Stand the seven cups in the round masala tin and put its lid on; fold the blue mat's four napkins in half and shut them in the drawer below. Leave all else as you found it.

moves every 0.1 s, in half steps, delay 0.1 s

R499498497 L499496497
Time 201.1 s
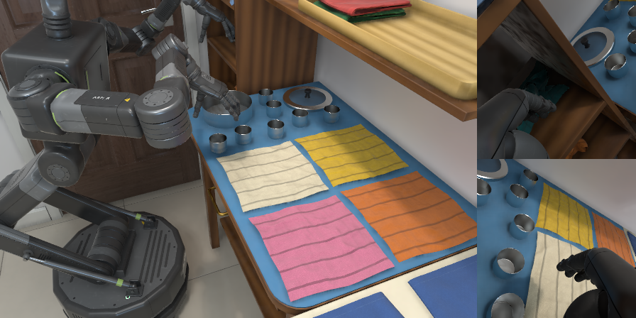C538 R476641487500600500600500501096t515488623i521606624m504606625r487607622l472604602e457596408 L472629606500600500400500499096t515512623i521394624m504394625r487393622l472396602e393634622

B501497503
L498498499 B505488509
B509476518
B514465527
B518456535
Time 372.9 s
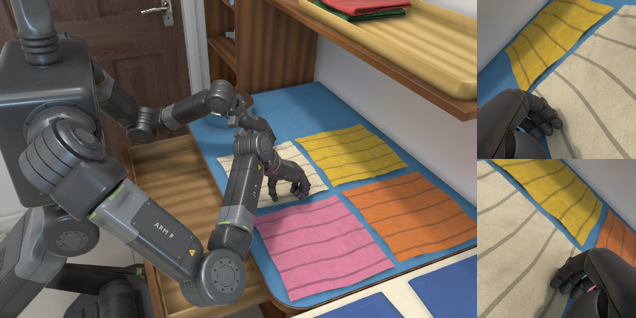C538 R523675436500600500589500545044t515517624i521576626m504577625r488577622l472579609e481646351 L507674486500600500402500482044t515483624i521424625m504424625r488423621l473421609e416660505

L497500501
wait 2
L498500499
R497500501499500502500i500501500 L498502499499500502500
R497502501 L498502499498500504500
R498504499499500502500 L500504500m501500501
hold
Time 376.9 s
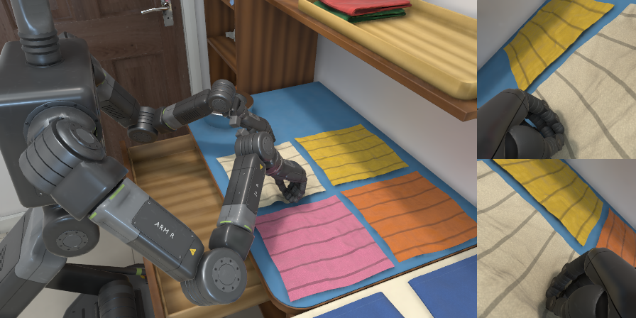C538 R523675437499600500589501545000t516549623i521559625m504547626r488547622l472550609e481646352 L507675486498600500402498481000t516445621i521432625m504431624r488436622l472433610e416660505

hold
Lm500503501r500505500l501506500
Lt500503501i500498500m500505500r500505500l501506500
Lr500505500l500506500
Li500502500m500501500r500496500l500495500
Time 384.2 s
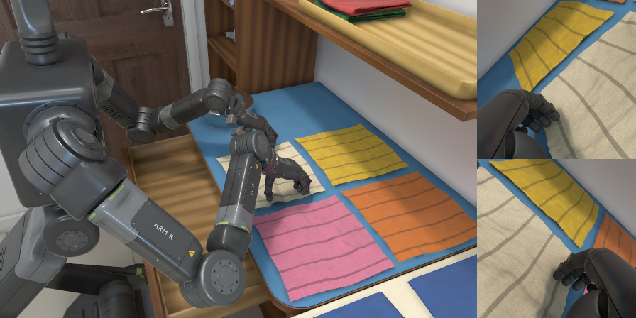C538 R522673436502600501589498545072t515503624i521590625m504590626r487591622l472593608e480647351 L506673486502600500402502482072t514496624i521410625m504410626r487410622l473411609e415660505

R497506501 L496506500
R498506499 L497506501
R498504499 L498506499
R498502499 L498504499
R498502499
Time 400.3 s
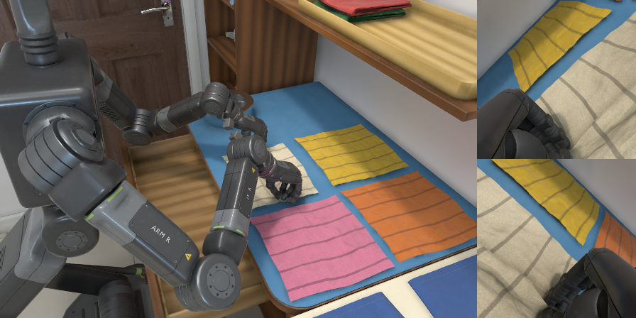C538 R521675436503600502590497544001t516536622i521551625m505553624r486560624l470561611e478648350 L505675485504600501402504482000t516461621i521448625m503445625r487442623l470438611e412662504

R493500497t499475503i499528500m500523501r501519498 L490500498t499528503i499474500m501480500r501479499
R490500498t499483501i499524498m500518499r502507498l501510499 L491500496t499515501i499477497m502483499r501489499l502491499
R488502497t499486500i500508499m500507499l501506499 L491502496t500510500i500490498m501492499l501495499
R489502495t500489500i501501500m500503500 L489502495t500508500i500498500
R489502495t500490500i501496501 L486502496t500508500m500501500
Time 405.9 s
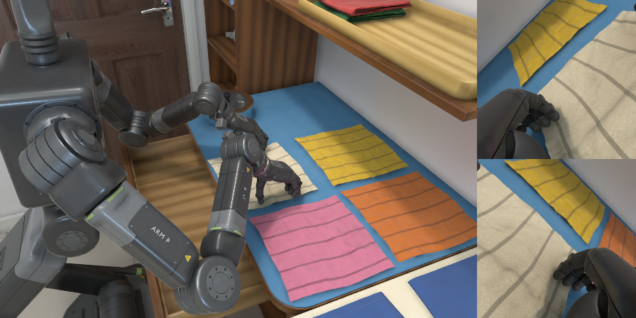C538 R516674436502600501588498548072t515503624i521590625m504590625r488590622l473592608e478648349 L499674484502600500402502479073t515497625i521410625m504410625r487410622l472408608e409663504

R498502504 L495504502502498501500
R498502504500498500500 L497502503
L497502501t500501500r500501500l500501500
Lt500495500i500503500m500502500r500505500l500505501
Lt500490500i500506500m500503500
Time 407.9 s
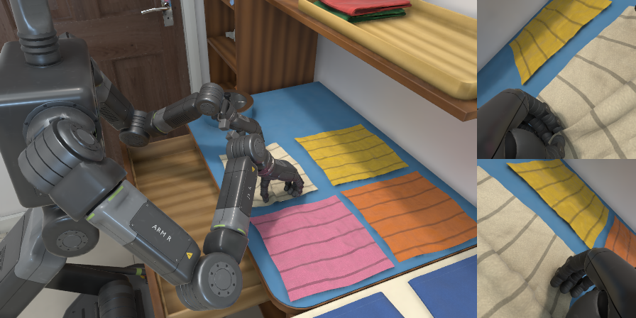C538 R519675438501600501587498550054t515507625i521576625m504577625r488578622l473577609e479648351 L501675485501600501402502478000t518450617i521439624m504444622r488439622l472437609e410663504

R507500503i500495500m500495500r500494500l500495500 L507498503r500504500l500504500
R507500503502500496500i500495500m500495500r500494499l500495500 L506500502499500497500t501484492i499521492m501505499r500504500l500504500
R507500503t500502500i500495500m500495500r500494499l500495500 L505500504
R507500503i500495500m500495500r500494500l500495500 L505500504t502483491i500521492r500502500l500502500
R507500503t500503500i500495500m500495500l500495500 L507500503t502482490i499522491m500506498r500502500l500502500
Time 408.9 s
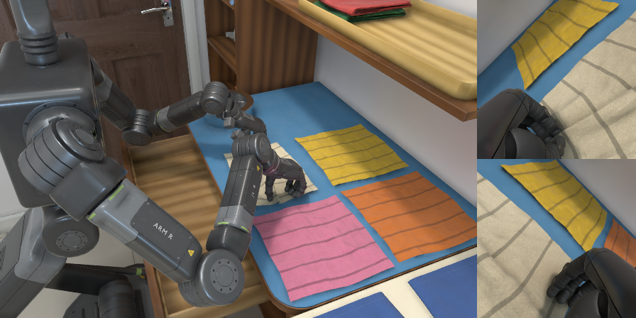C538 R523675439502600502587497550043t515503624i521561626m504561625r488562622l472562609e480647352 L504675487503600501402503478000t517450618i518440625m504448623r488448622l472446609e413662504

R510500502i500494500m500495500r500495500l500495500 L507502503i501524490m500506497r500501500l501501500
R508500501501500498500i500494500m500495500r500495500l500495500 L507502503501500498500t503478488i502525490m500507497r500502500l501502500
R507500503i500494500m500495500r500495500l500494500 L506502501i500525489
R507500503i500494499m500495500r500495500l500494500 L507502499500500500500r500502500
R508500501i500494498m500495499r500495500l501494500 L507502503t501478487i496526489l500501500
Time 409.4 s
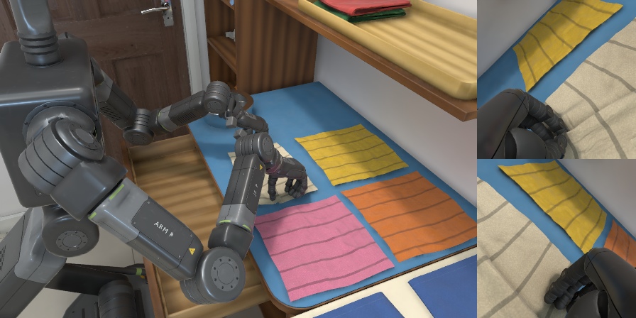C538 R525675440502600502587497550034t515504624i521552626m504553625r488554622l472554609e481647353 L506674488504600501402504478000t518450619i522440627m504452622r488450622l473448609e414661504

R510500502501500498500m500495500r500494500 L507502505
R507500503t500510500i500501500m499500500r500495500 L506502502
R507500503t501526498i499494498m500497498 L506502501t501477486m500504498r500501500l500501500
Rt502541493i498486494m501493496
Rt504547486i497479489m501488494
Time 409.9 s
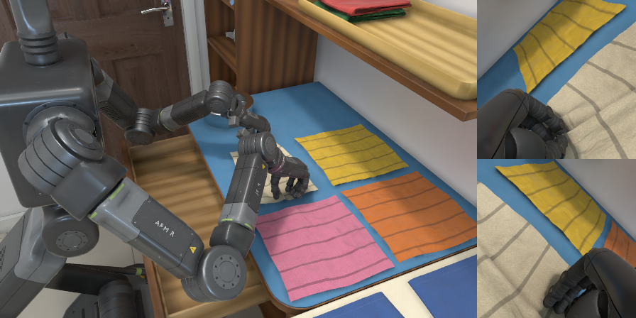C538 R526675441503600502587497550015t516517624i521545624m504548624r488547622l473549609e481647354 L508674488503600501403504478000t520450620i524441627m504454621r487451622l473449610e415661504

Rt503534487m501489496 Lt500476486
Rt503533486 Ll500501500
hold
Rt503534485 Li495527488r500501500
Rt503534485
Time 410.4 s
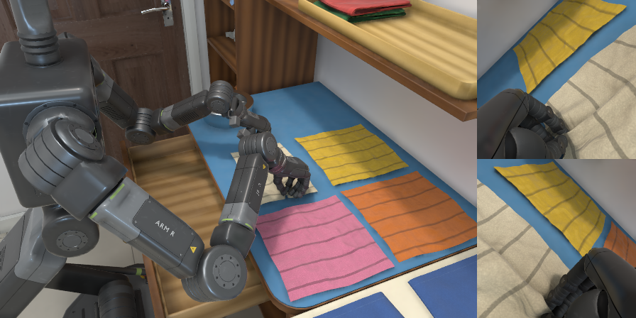C538 R527675441503600502586496550000t516529623i521542623m504544624r488547622l473549609e481647354 L508674488504600501403504478000t520450620i524441627m504456620r487452622l473450610e415661504

hold
Rt503534485
hold
Rt503534485
R500498500 L499500502
R500494500 L499498502
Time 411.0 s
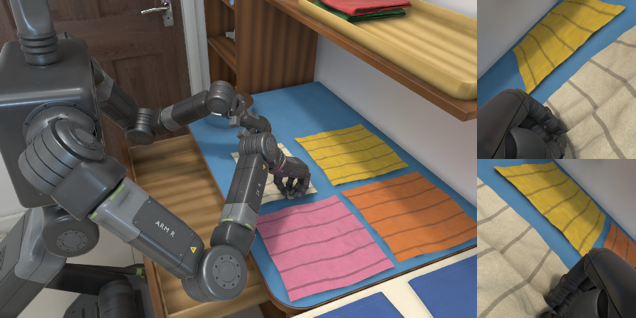C538 R527675441503600502587496550000t516531623i521544623m504543623r488547622l473549609e481647354 L508674488504600501402504478000t518450620i522440627m504456620r487453622l473450609e415661504

R500488500 L499492502
R498484499 L497486501
R497480501 L498480499
R497480501 L499480497
R497480501 L499480497m500502500
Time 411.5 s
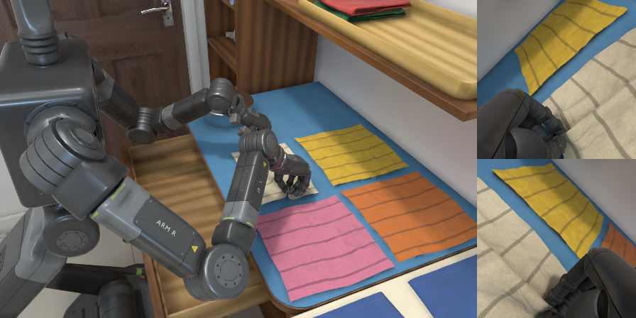C538 R527672441503600502587496550000t516532622i521544624m504542623r488547622l473549609e482646354 L508672489503600501403503478000t518450620i522440627m504456620r487453622l473450609e416660504

R498480499 L498480499
R498480499 L498480499t502476486
R498480499 L497480501i498529488l500501500
R498480499 L499482502t502475485
R497482501e509490499 L500482500m501502499
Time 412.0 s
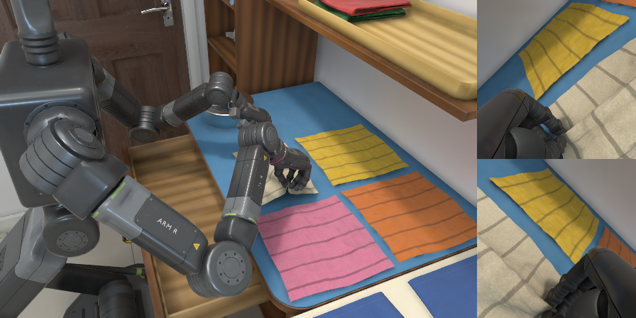C538 R527667441503600502587496550000t516532622i521544624m504542623r488547622l473549609e484644355 L508667488503600501402503478000t517450620i521439627m504457621r487453622l473451610e419659505

R497488501 L498486499i499530487
R500492500 L498490499
R498494499
R498496499
hold
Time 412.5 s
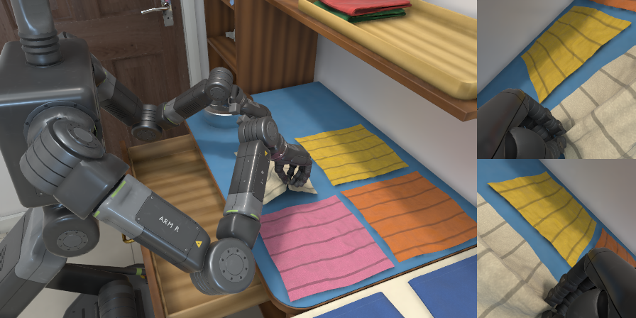C538 R527665441503600502587496550000t516532622i521544624m504542623r488547622l473549609e485643355 L508665488503600501402503478000t518450620i521440628m505456621r487453622l473451609e420658505

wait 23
R498500499 L496500498
R496502498 L494502498
R493506497 L492506499
R488508497500502500500 L490508498500502500500
R486510496499502502500 L487512494
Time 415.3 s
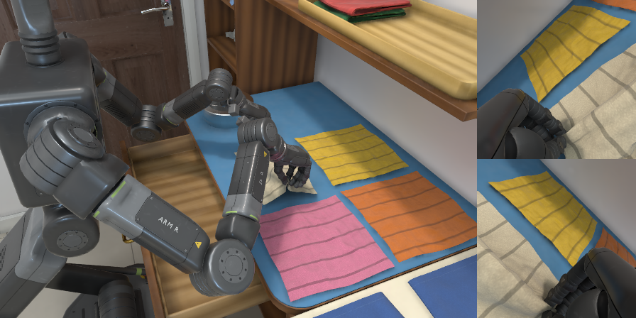C538 R526666440503600502587496550000t516532622i521544624m504542623r488547622l473549609e484644354 L507666488503600501402503478000t518450620i521440628m505456621r487453622l473451609e418659505

R486512496499502502500 L487512494499502502500
R488512497499502502500 L487512494499502502500
R488512497 L487512494499502502500
R487510494500502500500 L485510496
R485508494 L483508495
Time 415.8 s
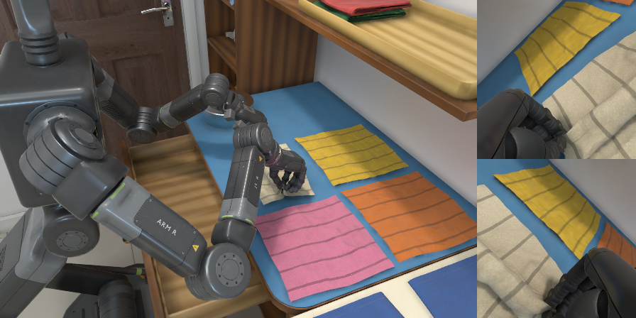C538 R523670440502600502588498548000t516532622i521544624m504542623r488547622l473549609e482646353 L504670487502600500402502480000t518450620i521440628m505456621r487453622l473451609e414661505

R483506493 L483506493500502500500
R482504492 L482506492
R483504493 L482504492
R483504495 L482502492
R481504494 L481504494e487502505
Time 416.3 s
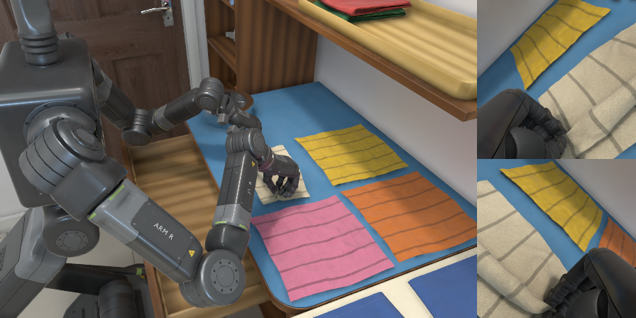C538 R519672438502600502588497548000t516532622i521544624m504542623r488547622l473549609e479647351 L500672485502600500402502481000t518450620i521440628m505456621r487453622l473451609e410662504

R482504492 L483504495
R483504493 L483504493
R483504493 L482504492
R483504493 L482504492
R485504494 L485504494
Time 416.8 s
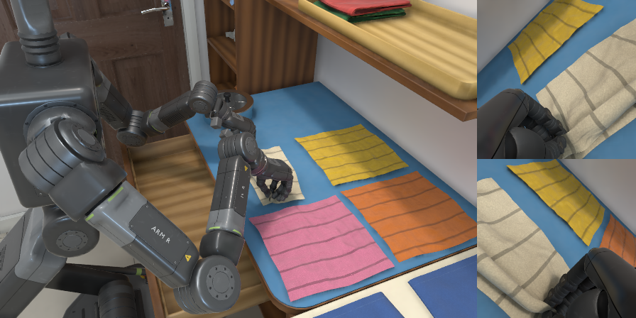C538 R514673436502600502588497548000t516532622i521544624m504542623r488547622l473549609e477649349 L495673483502600500402502481000t518450620i521440628m505456621r487453622l473451609e406664505

R489502495 L488502497
R493500497 L490502498
R494500498
hold
hold
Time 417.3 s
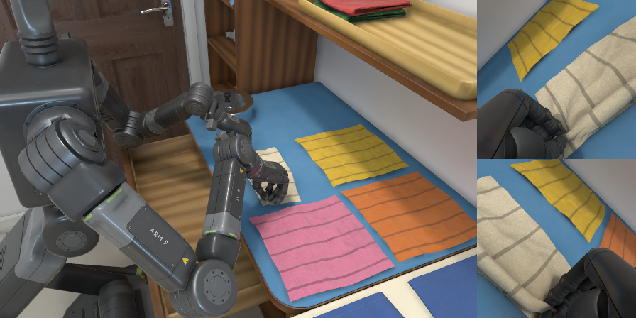C538 R512674435502600502588497548000t516532622i521544624m504542623r488547622l473549609e476649348 L493674482502600500402502481000t518450620i521440628m505456621r487453622l473451609e405664505

hold
R499498502t503527489i498487493m501499498r499504501l498504501 L500498500t502480489i498525490m500498500r499496501l498496501
R501496503t501506498i500510502m500518503r498519503l495516503 L502496501t499505501i500504498m499486504r498483503l496484503
R502494501t499481503i501536504m498538504r499537502l497533502 L502496501t496536505i498484500m499461505r498467502l498466501
R504492502t499470502i500542501m500539502r500534500l500535499 L504494502t496546504i497472499m499458503r500463499l500465499
R504494502t499470502r502520498l503521498 L506494502t499547502i497471497m500462501r501475498
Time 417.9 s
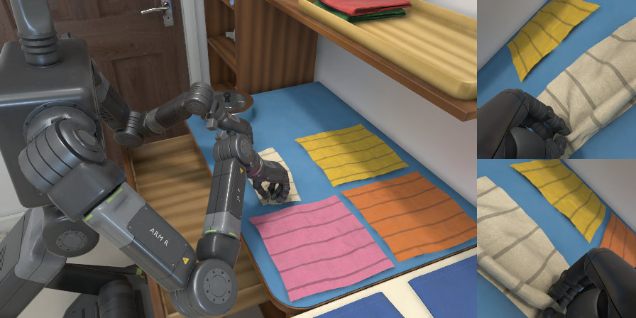C538 R512673435502600502588498548025t515526624i522565627m503568627r486573625l468572613e477649348 L493673483502600500402502481019t516466624i524430628m504436625r485429624l469428612e406664505

R504496502i499517498m501516498r502509497l502512497 L506496502t500522499i495479495m501474498r502487498l502489497
R506496502i500506499m500508499r501506498l502507498 L506498501t500507499i493486495m502484497r501495499l502494498
R506496502r500505499 L506498501
R504496502 L506496502t500499500i494498499m504497499
R504496502 L506496502i494504501m504500500
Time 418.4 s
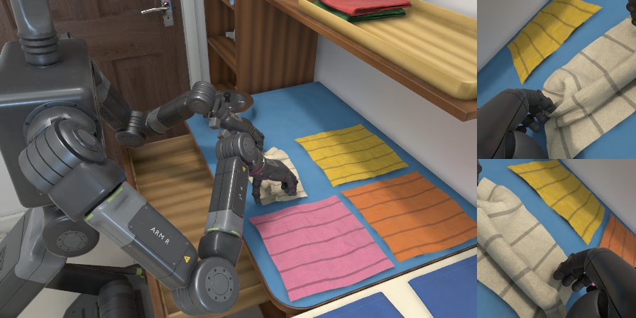C538 R514673436502600502588498548072t515503624i521590625m504590625r488590622l472591609e478649349 L495673483501600500402501481082t515497624i520399622m503401623r487409622l472408608e407663505

R504496502 L506496502i497506502m503502501
R506498501 L506498502i498508502m503504501
R506498501 L506498502i499508502m503504502
R504498502 L506496502i499508502m502503502
R504496502 L506496502i499507501m502502501
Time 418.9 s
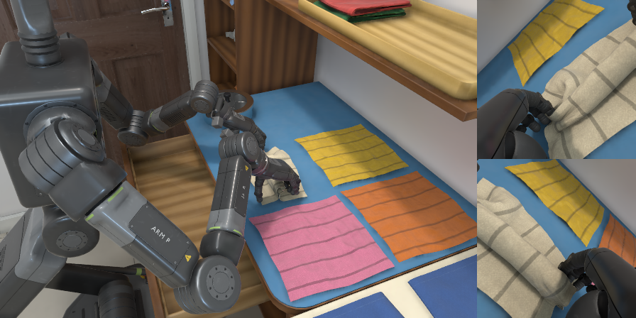C538 R516672436502600502588498548072t515503624i521590625m504590625r488590622l472591609e478648350 L497672484502600500402502481076t515497624i520406624m504407625r487409622l472408608e409663505

R506496502 L506498502i499506501
R506496502 L506498502i499505501m502500500
R504496502 L506496502i499505501
R504496502 L506496501
R504498502 L506496501m501498500
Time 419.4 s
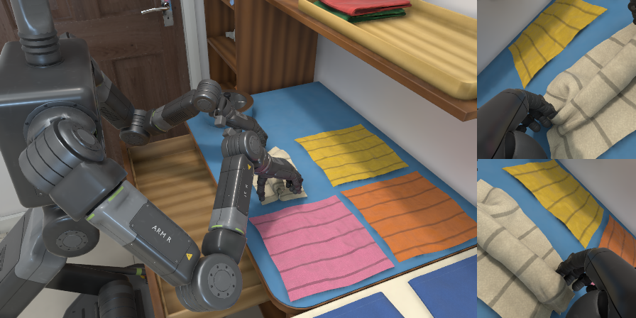C538 R517672437502600502588498548072t515503624i521590625m504590625r488590622l472591609e479648350 L499672484501600500402501481072t515497624i520411626m505411625r487409622l472408608e411662505

R504498502 L504498502i499503500m501497500
R504496502 L504498502i499502500
Lm500497500
Lm500497500
Lm500497500
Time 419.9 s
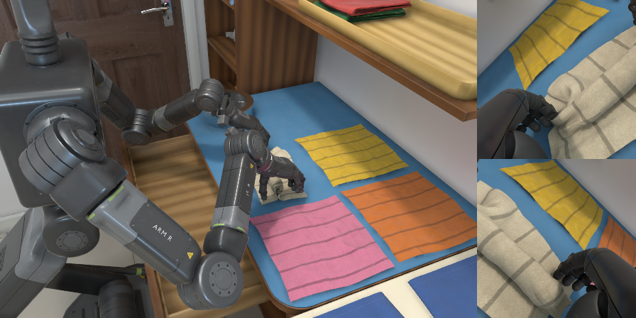C538 R518672437502600502588498548072t515503624i521590625m504590625r488590622l472591609e479648351 L500672485501600500402501481071t515497624i521411626m504410625r487409622l472408608e411662505

Li500501499
Li500500499
hold
Li500499500
Li500499500
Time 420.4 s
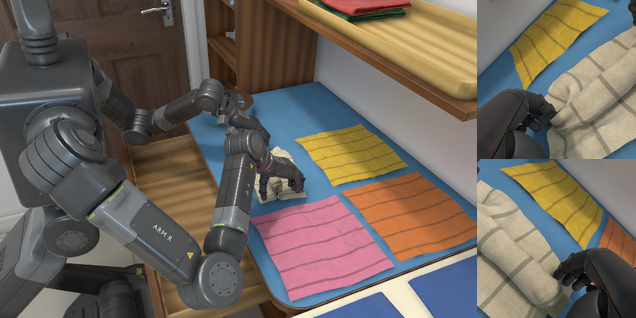C538 R518672437502600502588498548072t515503624i521590625m504590625r488590622l472591609e479648351 L500672485502600500402502481073t515497624i521411625m504408625r487409622l472408608e411662505

hold
R497496501501500498500 L497494501502498496500i500499500m500501500
R497492501502500494500 L499492502502498494500
R497488503505502489500 L499488502503500488500
R498486504506502485500 L499484502503500484500i500499501m500501500
R498482506509502484500e494500489 L499482502504498480500
